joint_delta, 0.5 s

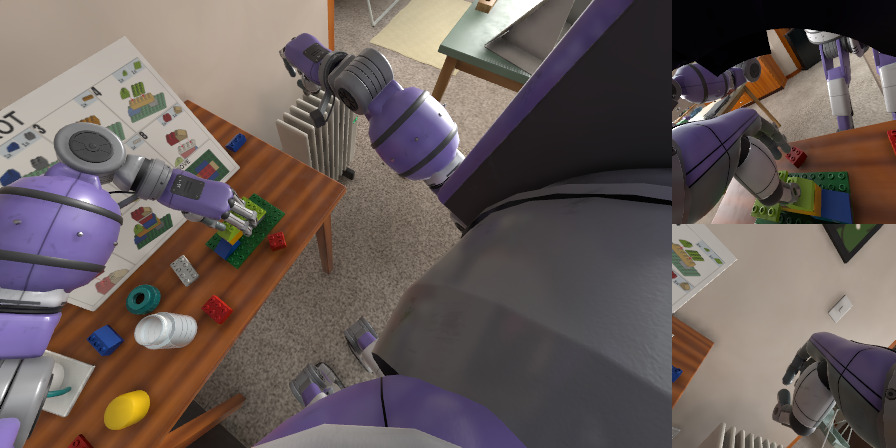R joints 26 29 1 115 12 -46 11, 561 -297 163, 55 -11 -82, 83 8 55, 1, tips 17 35 106, 18 59 108, 6 44 74, -10 40 66. L joints 70 18 -57 80 93 -93 -85, 399 -12 83, -10 -11 -99, 71 69 -15, 42, tips 15 -19 124, 24 -76 126, 6 -75 125, -10 -40 66. Torso joints 455. Base. Head -40 66. Camera 120 -38 538, 31 -26 -91, -64 -77 0

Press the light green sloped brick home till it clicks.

R502500500499501499500500t500500500i500500500m500500501r500500500 L496496497489497502492501t500500500i500500500m500500500r500500500 B500500500
